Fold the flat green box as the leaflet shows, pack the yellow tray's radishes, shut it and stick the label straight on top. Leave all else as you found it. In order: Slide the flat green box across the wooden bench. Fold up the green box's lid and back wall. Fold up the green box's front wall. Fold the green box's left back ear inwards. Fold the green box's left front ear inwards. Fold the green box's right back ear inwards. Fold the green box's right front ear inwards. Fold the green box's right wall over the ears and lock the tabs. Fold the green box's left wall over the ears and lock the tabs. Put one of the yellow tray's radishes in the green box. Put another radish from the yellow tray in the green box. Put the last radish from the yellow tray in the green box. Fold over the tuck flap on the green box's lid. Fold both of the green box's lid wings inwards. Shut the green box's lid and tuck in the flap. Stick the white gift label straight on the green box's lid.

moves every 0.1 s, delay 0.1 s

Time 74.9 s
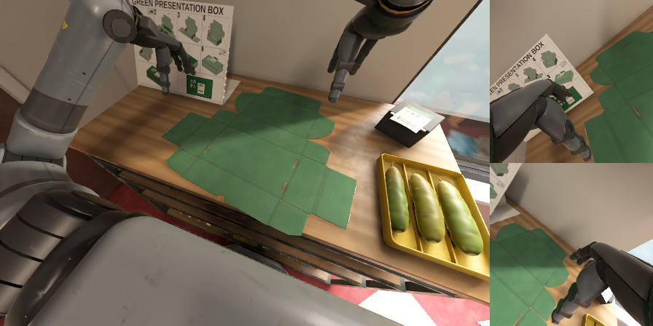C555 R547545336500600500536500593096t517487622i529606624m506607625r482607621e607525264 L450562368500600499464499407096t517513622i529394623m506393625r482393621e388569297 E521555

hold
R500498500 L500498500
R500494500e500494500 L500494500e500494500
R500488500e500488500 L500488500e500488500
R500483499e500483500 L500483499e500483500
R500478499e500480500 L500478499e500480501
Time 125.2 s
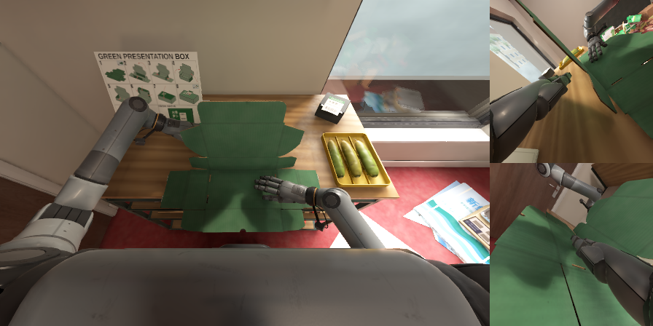C558 R527655305463592511418462543025t558603574i533643596m506647608r480629610e589604208 L439634356524597505403524493028t557397574i533357597m506347602r478356597e392595269 E500558

R500488500m500506494r500500501 L450499500502500500500
Rr499512491 L453499500502499500500
Rm500502498r498516487 L463499500502499501500
Rr499513489 L476500499
Rr499509492 L487500500
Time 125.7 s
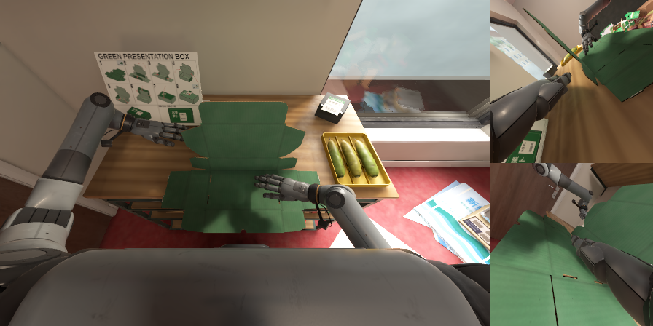C558 R528651305464593510418463543028t558603574i533643596m506653602r479634607e590604208 L417633356524597508403525494028t557397574i533357597m506347602r478356597e388591267 E500558

Rr499506493
hold
Rr500502497
Rr500503497
R500497500 L500498500
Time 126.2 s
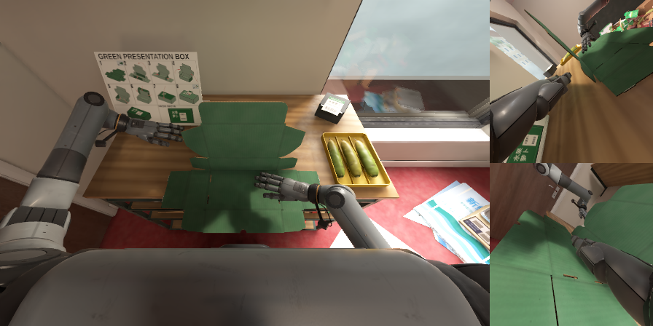C558 R528651305464593510418463543028t558603574i533643596m506653602r478642600e590604208 L414633356524597509403524494028t557397574i533357597m506347602r478356597e388590267 E500558

R500491500e498492499 L500491500e500491500
R500484500r500502498e498483499 L500483500e500482500
R500478500r500501499e499478500 L500477500e500477500
R500473500r500501499e501478500 L500474499e499477500
R500475500e501479500 L500476500e499478500
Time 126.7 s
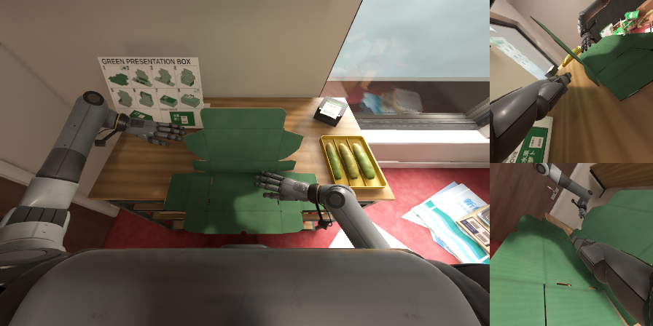C558 R528650305464593510418463543028t558603574i533643596m506653602r478645596e590603208 L414632356524597509403524494028t557397574i533357597m506347602r478356597e387589267 E500558

R500479500e500480500 L500479500e500480500
R499481500e500480500 L501481500e500480500
R499481500e500480500 L501481500e500480500
R500481500e500480500 L500481500e500481500
R501481500e499480500 L500481500e501481500
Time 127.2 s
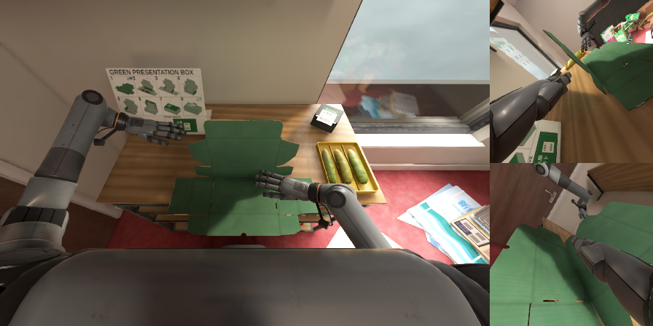C558 R527649305464593510418463543028t558603574i533643596m506653602r478646595e590603208 L414631356524597508403524493028t557397574i533357597m506347602r478356597e387589267 E500558

R500485500e499480500 L500485500e501481500
R500492500e499487500 L500492500e501487500
R500498500
hold
hold
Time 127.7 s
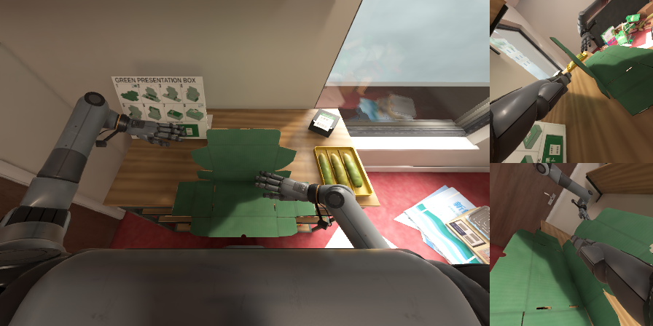C558 R527651305464593510418463543028t558603574i533643596m506653602r478646595e590604208 L414633356524597508403524493028t557397574i533357597m506347602r478356597e387590268 E500558

hold
Rr500501499
Rt506497501i500497503m500499501
Rt520477515i499489512m500491508r502486513
Rt519447533i498480518m500479516r506441526
Rt493420545i497473520m500465519r509404501
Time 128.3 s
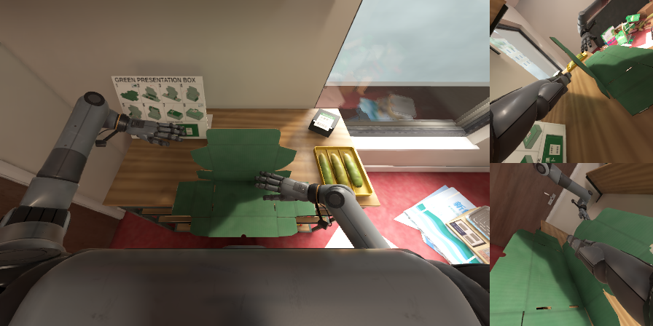C558 R527651305464593510418463543039t576583587i532633607m506643610r480627612e590604208 L414633356524597508403524494028t557397574i533357597m506347602r478356597e387590267 E500558

Rt449409536i497474516m500465514r507413459
Rt445433518m500478507
Rt460466503i499491504m500489502
Rt485484497
Rt491497499i500498501m500496500r500500495
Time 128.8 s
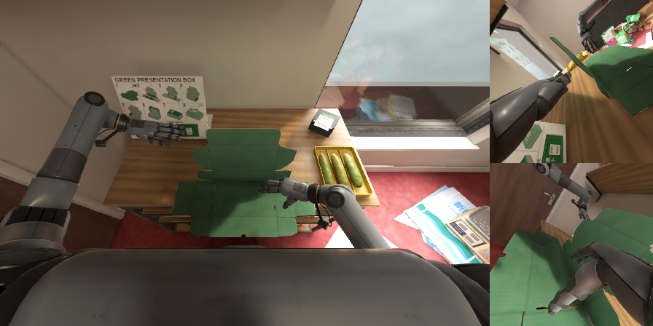C558 R527651305464593510418463543096t523492623i529606623m506608624r487540571e590604208 L414633356524597508403524494028t557397574i533357597m506347602r478356597e387590267 E500558

R497500501500499499500t494505500i499494501m500492500 L501502495
R494500503501497497500t495512500i499488501m500487500 L503506488500499499500
R488499505502495494500t498506500i499487501m500487500 L505513476500498498500
R481498508503492490500t499504500i499495500m500494500r500500499 L507519465499498498500
R477498510504490488500t500502500i500499500 L508523458499498497500
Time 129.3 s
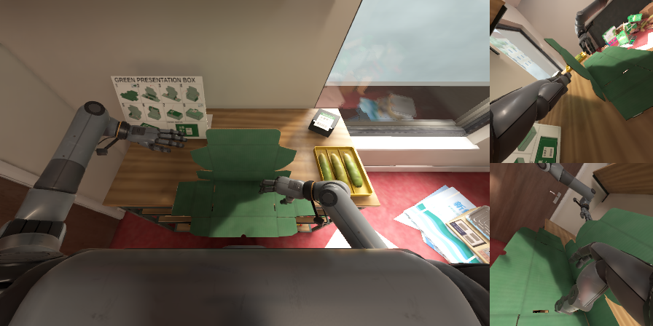C558 R523651308472595510411470535078t517500624i528593625m506594624r487540567e590607215 L416638346525596508404526491028t557397574i533357597m506347602r478356597e386593257 E500558

R476499511505489487500t500509500i500497500m500498500r500500499 L509525455499497497500
R477503511505489486500t500501500i500499500m500499500 L510527454498497497500
R479509512505490486500i500498500m500498500 L510526454498497497500
R483519513504491488500t500497500 L510526453499498496500
R487527512504491489500 L510526453499498497500
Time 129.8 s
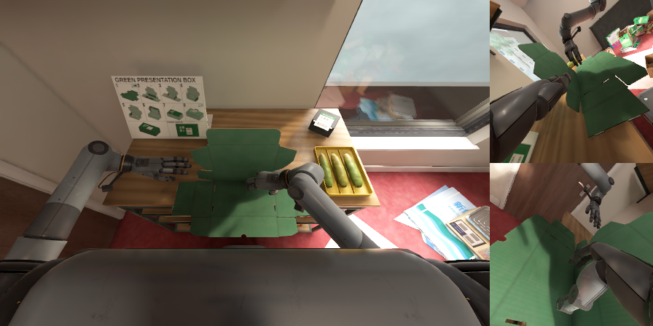C558 R512655315494599514402492516073t517502624i528591625m506592624r487540566e588613233 L421652321530595508406531485028t557397574i533357597m506347602r478356597e387598232 E500558

R491528509503493492500e489506517 L511525454498497497500
R495524506502496496500 L512524455498497497500
R498519502 L517522455499497497500
R500515500 L523519456500496498500
R501511500 L528516458500495498500
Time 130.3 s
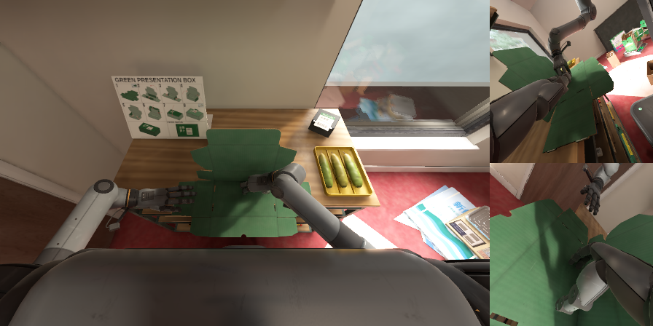C558 R510668318501599517400499508073t517502624i528591625m506592624r487540566e584615238 L429664296534594509409535479028t557397574i533357597m506347602r478356597e394597209 E500558

R501507500 L531514459500495498500
R500504500 L533513459500495498500
L533513460501495498500
L534513461501495498500
L534513461500495498500
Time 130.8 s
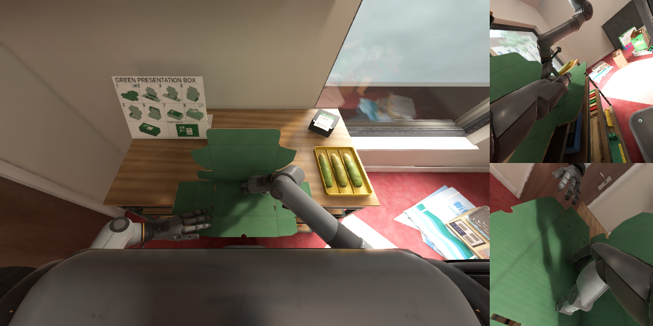C558 R510669318501598517400499508074t516501623i528591625m506592624r487540566e584615239 L446672274536593513412538470028t557397574i533357597m506347602r478356597e407591190 E500558

Rt501501500 L533513460500495498500
Ri500501500 L533514461501495498500
Rt501502500 L530520466501496498500
L525527473500497499500
L519534485
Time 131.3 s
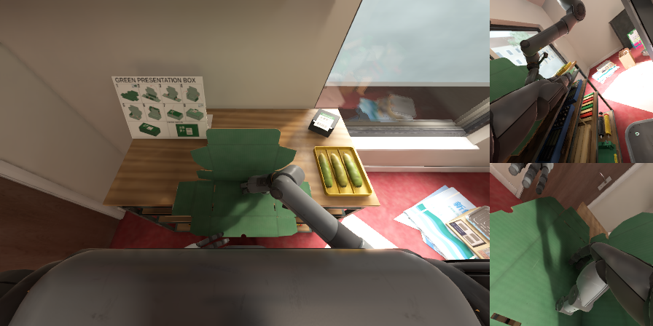C558 R510669318501598518400499508074t516502623i528591625m506592624r487540566e584615239 L462680256537591517416541464028t557397574i533357597m506347602r478356597e417586180 E500558

L513540496
L508535510
Rt501502501 L504524523
L502513526
L500505523
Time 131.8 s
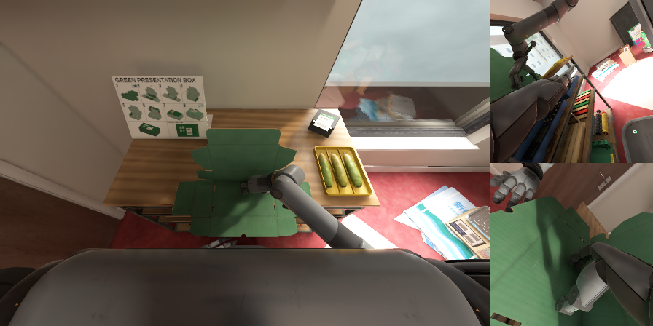C558 R510669318501598517400500508074t517502624i528591625m506592624r487540566e584615238 L467697260537591517416541463028t558397574i533357597m506347602r478356597e422599188 E500558

R501504500500500500500 L500501514
L500500506
hold
Rt501502500
hold
R500506500
R500509500
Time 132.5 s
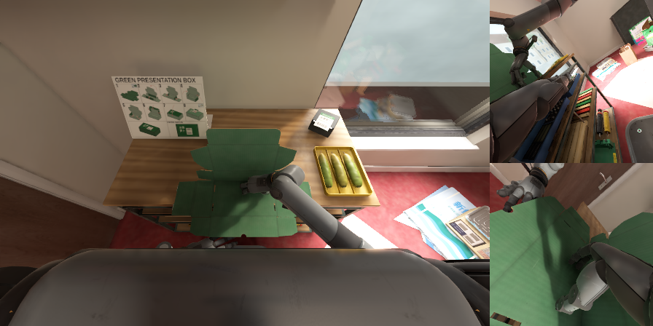C558 R510669318501598518400500508074t517502624i528591625m506592624r487540566e584615239 L467698264537591517416541463028t558397574i533357597m506347602r478356597e421601191 E500558

R501510500
R501511500
R501512500
Rt502504500
Ri500501501
hold
Rt502505501
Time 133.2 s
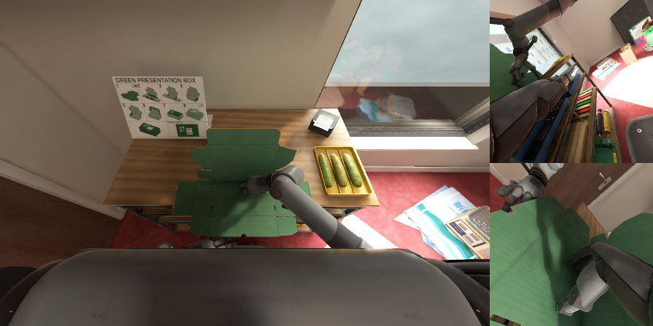C558 R510669319501598518400499508074t516500623i528590625m506592624r487540566e583615239 L467698264537591517416541463028t558397574i533357597m506347602r478356597e421601191 E500558

Ri500502500
R501513500t502506501 L499500501
L499497501
Rt502506501 L500493501
L500487501
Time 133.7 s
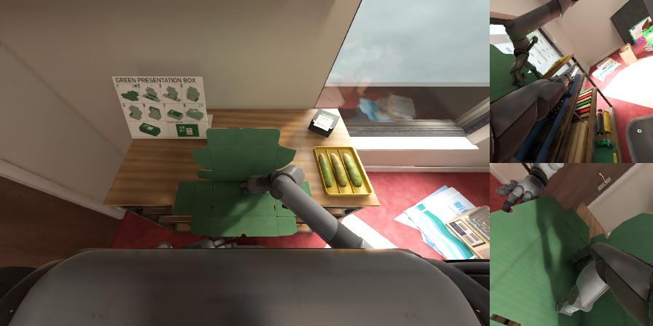C558 R510669319500598518400499508074t517501623i528591625m506592624r487540566e584615239 L467696264537591517416541463028t558397574i533357597m506347602r478356597e421600190 E500558

Rt502506501i500502500 L500480502
Rt502507501 L500475503
R501512500i500503499 L500472504
L500471508
L500471513
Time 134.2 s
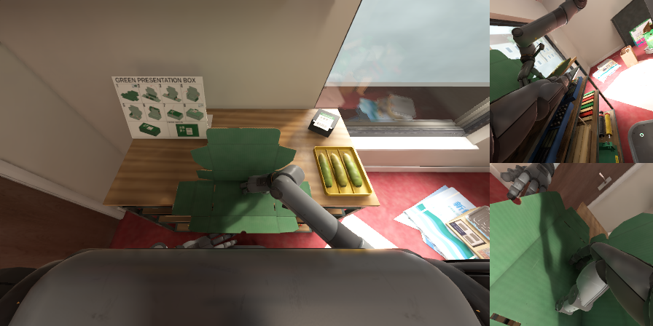C558 R510669319501598518400500509074t517501624i528591624m506592624r487540566e584615239 L467684266537592516416540463028t558397574i533357597m506347602r478359600e418594185 E500558

Rt502507501 L500475519r500497497
L500480524
L501486529501499499500r499494494
R501513499i500500501 L502492531r499493493
L501499530r499492492
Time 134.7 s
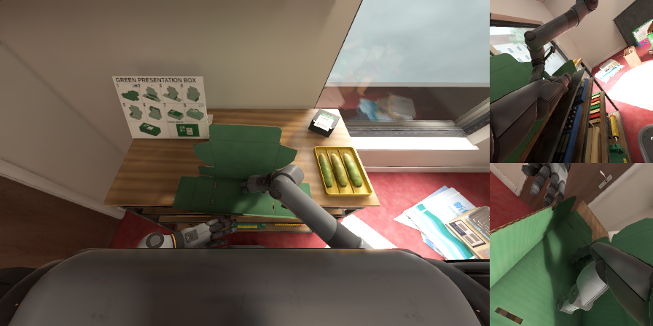C558 R510669319502598519400500509074t516503624i528594624m506592624r487540566e584615239 L467675276537591517416540463028t558397574i533357597m506347602r479363604e416595187 E500558

Ri500498501 L501505528r499491491
L500509524r499493491
Rt502503500i500499500m500499500 L500511519r499495494
Rt502506500i500497500m500496500r500500499 L499510514r499495492
Rt501511500i500494501m500494500r500500497 L499508511
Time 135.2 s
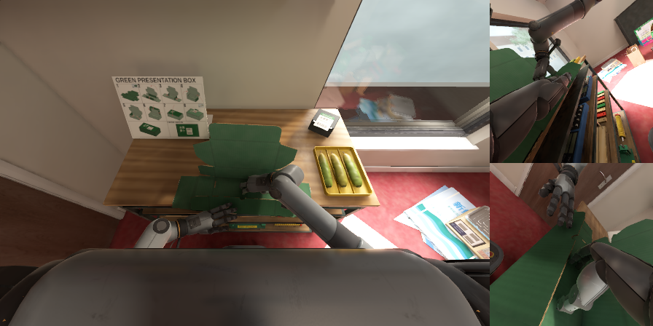C558 R510669319502598519400500509074t516503624i528594625m506591624r487540566e583615240 L468678286538591517416542464028t558397574i533357597m506347602r478355596e415602196 E500558

L499505508r500497496
Rt501507501m500499500r500500497
Rt502505500i500495500m500502500r500500497 Lr500499497
Rt502503500m500503500r500500497 Lr500499497
Rt502502500i500496500m500503500r500501498 Lr500500498
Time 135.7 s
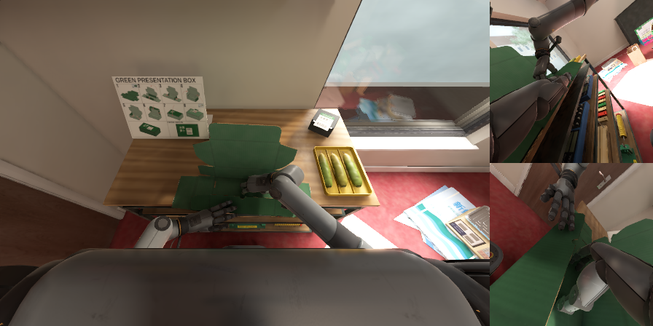C558 R510669319501598519400499509072t515502623i528594624m506588624r487540561e583615239 L467679288538591518417542464028t558397574i533357597m506347602r478352593e415604198 E500558

Rr500501500 L500500501r500500498
Rt502502501r500501502 L500497497r500501499
Ri500497501m500501500r500500503 L499493491r500501499
L499490485r500501499e503488483
Rr500500502 L498489480r500501499e503485480
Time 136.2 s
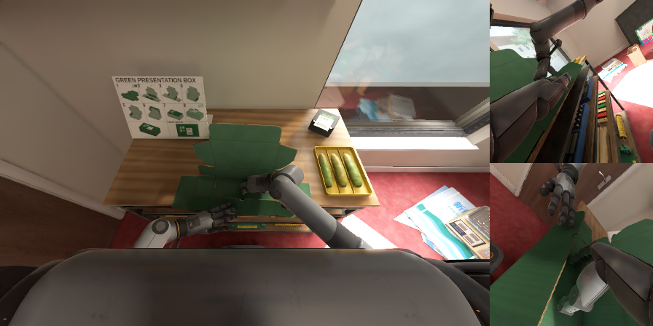C558 R510669319501598519400499509074t515501623i528593625m506590624r487541563e583615239 L467675284538591518417542464028t558397574i533357597m506347602r478355596e415600194 E500558

Rt502502500i500498500 L497490477r500498494e501482480
Rr500500501 L495491477e500481481
L494492477499500500500r500496492e500480482
Rr500499501 L490488480499502501500r500496492
L485481485498504502500r500500501
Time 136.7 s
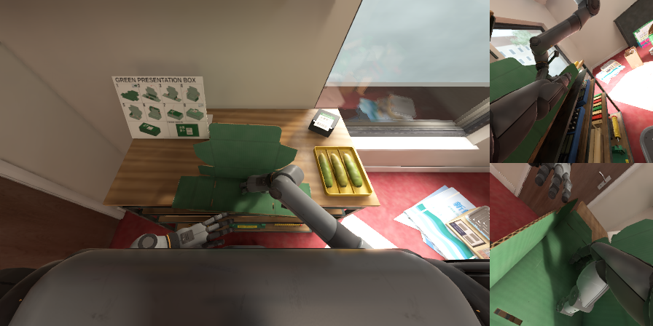C558 R510669319501598518400499509074t515501623i528593624m506590624r487541564e583615239 L465670272537591517416541463028t558397574i533357597m506347602r478352590e416592185 E500558

L477478495498506503500r500502505
L469478507498507504500r500503506
L463484520498507504500r500502504
L459491529498506504500r500503504
L458495534498506505500r500502503
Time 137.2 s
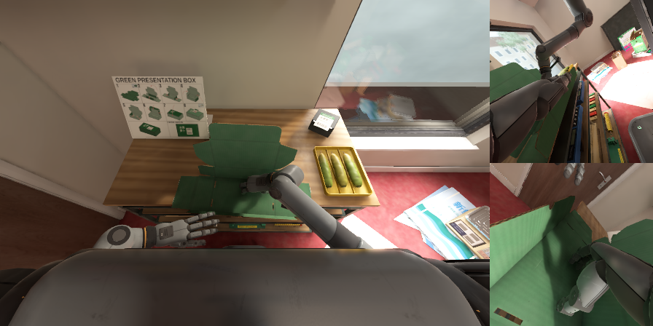C558 R510669319501598519400499509074t515502623i528593624m506590624r487540565e583615239 L446659276532594510410534473028t558397574i533357597m506347601r478354595e403587189 E500558

L458495535498506505500
L459495534499505505500
L461496531499505505500
L469497525499504504500
L479498518499503503500
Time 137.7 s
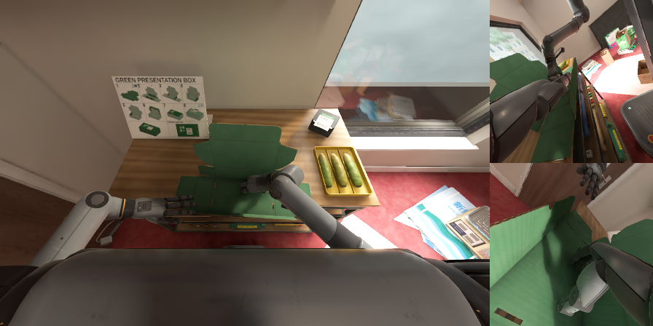C558 R510669319501598519400499509074t515501623i528593624m506590624r487540565e583615239 L425657292525597506405526482028t558397574i533357597m506347601r478356597e391591206 E500558

L489499510
hold
hold
L501501501
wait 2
L501501503
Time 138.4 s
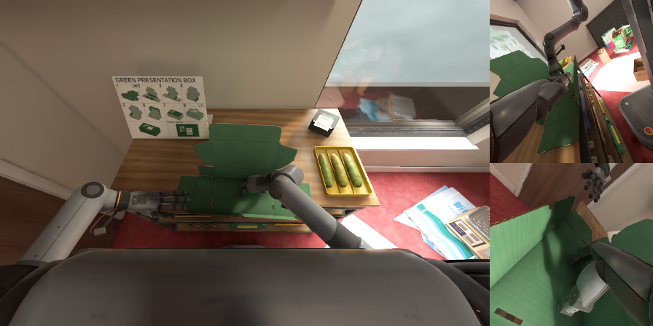C558 R510669319501598519400499509074t515501623i528593624m506590624r487540565e583615239 L422656295524597505405525483028t558397574i533357597m506347601r478356597e390591209 E500558

hold
hold
L500501501
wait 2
R503513497499498500500
R503513497499496500500
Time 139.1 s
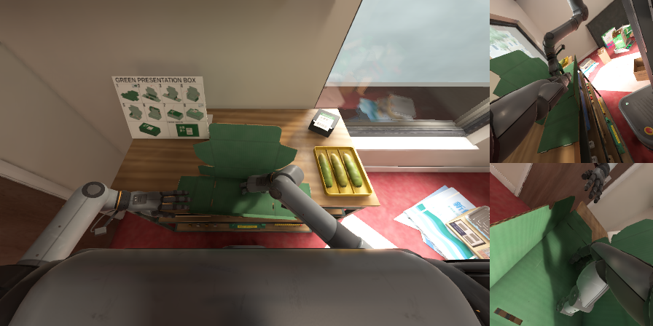C558 R510669319501598519400499509074t515501623i528593624m506590624r487540565e583615239 L422657295524597505405525483028t558397574i533357597m506347601r478356597e390591209 E500558

R503512498498495500500
R503513498498495500500
R503513498499495500500
R503513498499494500500
R503512498499495500500
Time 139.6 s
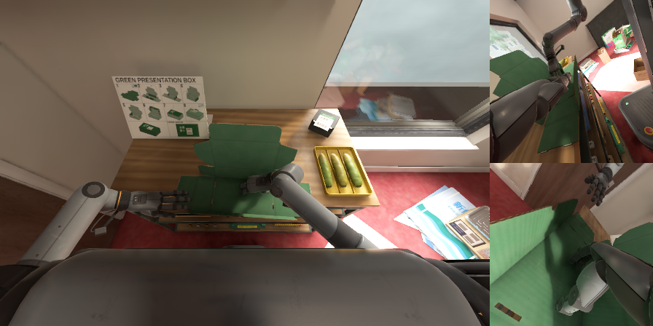C558 R510669319500598518400500502074t517501623i528593624m506590624r487540565e585614242 L422657295524597505405525483028t558397574i533357597m506347601r478356597e390591209 E500558

R503513499499496500500
R503513499499498500500
R503512499499500500500
hold
hold
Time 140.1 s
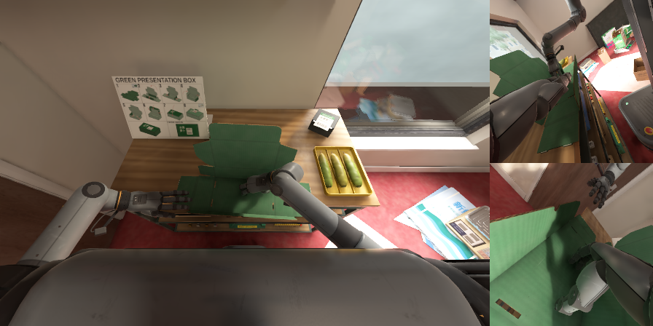C558 R510669319500598518400500500074t517501623i528593624m506590624r487540565e585614243 L422657295524597505405525483028t558397574i533357597m506347601r478356597e390591209 E500558

L498502509500502501500
L495505518499503502500
L490509530499505504500
L487512540499507505500
L484513547500508506500
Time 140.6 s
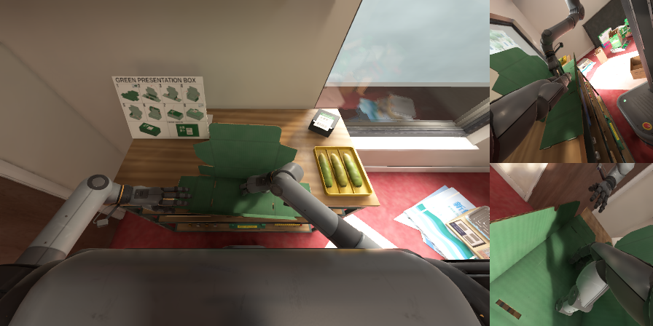C558 R510669319500598518400500500074t517501623i528593624m506590624r487540565e585614243 L419659304520598503403521489028t558397574i533357597m506347601r478356597e387595223 E500558

L484514550500508507500
R503513499 L485515551500507506500
L488515551500506505500
L491516551500504503500
L495517551
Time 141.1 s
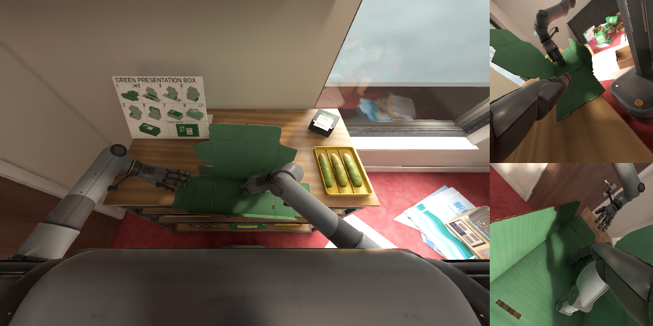C558 R510669319500598518400500500074t517501623i528593624m506590624r487540565e585614243 L412668330512599500401512502028t558397574i533357597m506347601r478356597e390599255 E500558

L499516550500500501500
L503514548
L508511542
L514508535
L519506522
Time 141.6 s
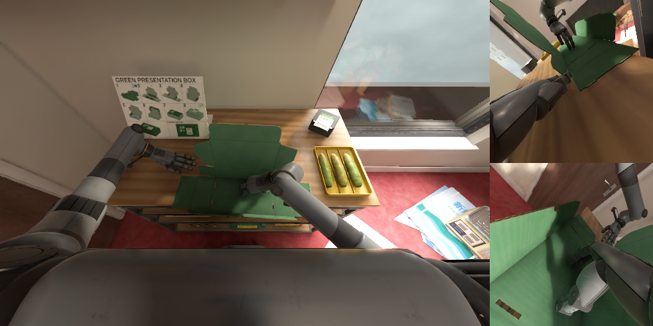C558 R510669319500598518400500500074t517501623i528593624m506590624r487540565e585614242 L413674352511599499401511503028t558397574i533357597m506347602r478356597e401597278 E500558

R503512499 L522504510
L523503499
L522502492
L516502485
L510501481
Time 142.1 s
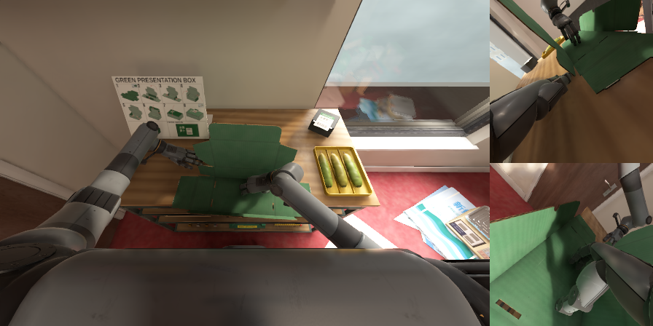C558 R510669319500598518400500500074t517501623i528593624m506590624r487540565e585614243 L425676355511599500401511503028t558397574i533357597m506347601r478356597e404600278 E500558

L504500478
L502499476
L502498474
L505496474
L509494474
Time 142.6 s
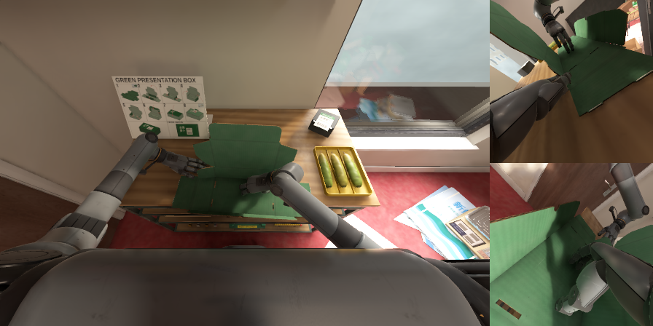C558 R510669319500598518400500500074t517501623i528593624m506590624r487540565e585614243 L427675342510599500401510502028t558397574i533358597m506347601r478356597e398604262 E500558

L513492475500499501500
L515490475500497504500i500499499
L516489475499496507500
L518490476499495507500i500499498
L520493478500495506500i500500499
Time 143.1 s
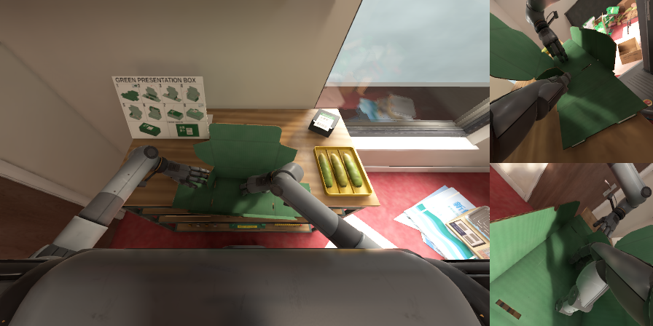C558 R510669319500598518400500500074t517501623i528593624m506590624r487540565e585614243 L434669328503600500400503497027t558397574i533357597m506348603r478356597e393603245 E500558

L524497482500497505500
L528501488499498503500
L529503496m500498498
L528504503i500500501m500499499
L524504509
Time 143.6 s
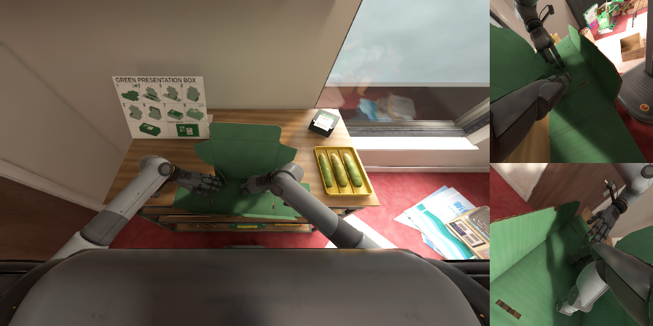C558 R510669319500598518400500500074t517501623i528593624m506590624r487540565e585614243 L445668320496600500400496491028t558397574i533357596m506347601r478357598e395605240 E500558

L519505512
L512504511r500499499
L506502508
L503501505r500499499
Lr500499499
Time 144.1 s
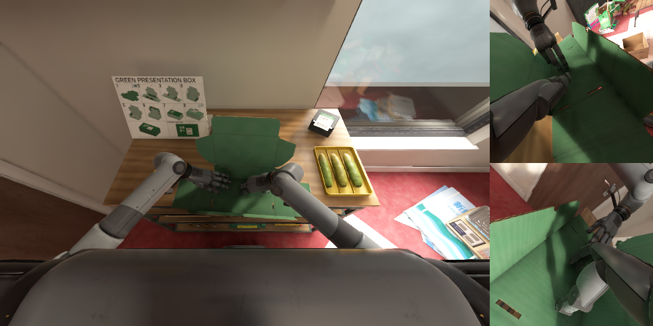C558 R510669319500598518400500500074t517501623i528593624m506590624r487540565e585614243 L454670324496600500400496492028t558397574i533357597m506347601r478356597e399608246 E500558

hold
hold
hold
L500501502500500500500
L499501502
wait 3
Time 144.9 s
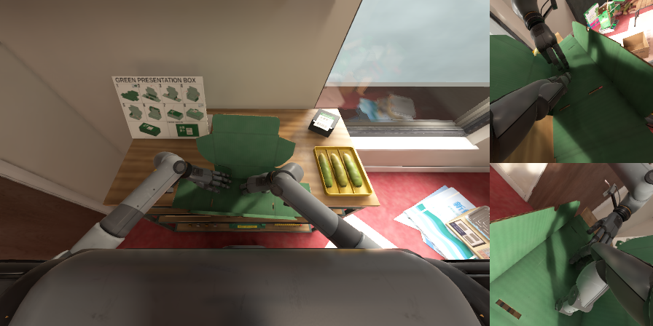C558 R510669319500598518400500500074t517501623i528593624m506590624r487540565e585614243 L454670325497600500400497492028t558397574i533357597m506347601r478355596e399608246 E500558

L497499499
L492498495r500501500
L485498491
L480496489r500501501
L475495490r500501502
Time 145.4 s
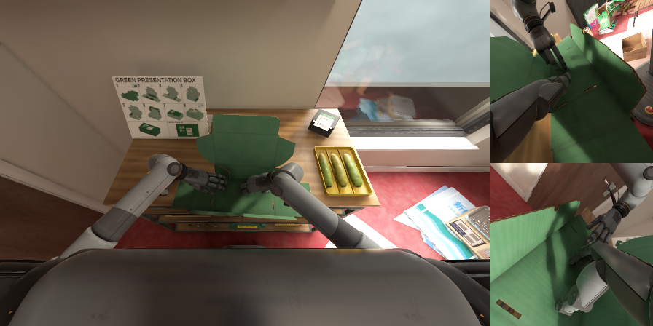C558 R510669319500598518400500500074t517501623i528593624m506590624r487540565e585614243 L449669321497600500400497492028t558397574i533357597m506347601r478356596e397607243 E500558

L471494494
L469493499500500499500r500500501
L471490502500500497500r500499499
L476488499500500494500
L480486495500499490500r500499498
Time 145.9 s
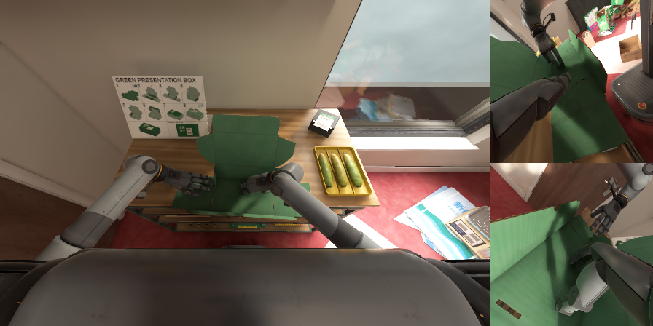C558 R510669319500598518400500500074t517501623i528593624m506590624r487540565e585614242 L433663318502600501400502492028t558397574i533357597m506347601r478357599e389600236 E500558

L485486490500499485500r500498498
L489487485501499483500
L492489478501498485500
L494493471500499488500r500498498
L497499462500500493500
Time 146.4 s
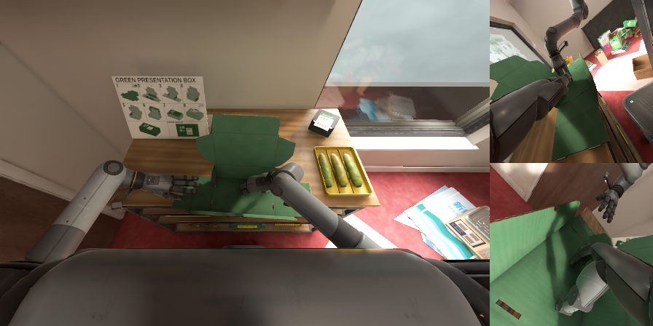C558 R510669319500598518400500500074t517501623i528593624m506590624r487540565e585614243 L428656308528596504405528490028t558397574i533357597m506347601r478355596e389597223 E500558

L499504454500500497500
L500507450
L500508450
L500512455
L500517463
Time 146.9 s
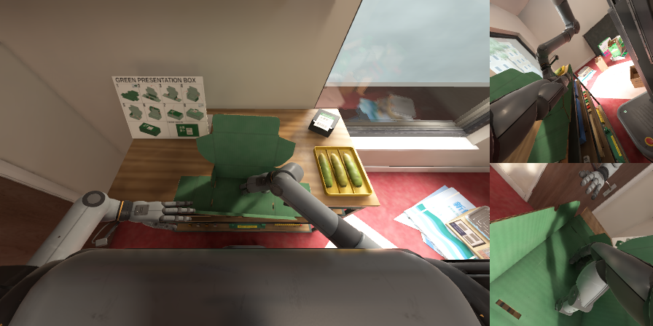C558 R510669319500598518400500500074t517501623i528593624m506590624r487540565e585614243 L427659284530595505405531490028t558397574i533357597m506347601r478355597e392591204 E500558

L501525476
L501530488
L500529500
L500524508
L500516516
